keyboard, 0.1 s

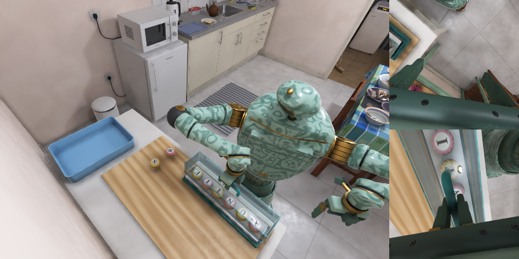R 186 777 418, 1 100 -1, 71 0 71, 13. L 550 747 275, 0 100 0, 98 0 -22, 110. Base. Camera 1770, 4 72 69, 100 -5 0

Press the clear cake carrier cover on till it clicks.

R> f10 w1 x13
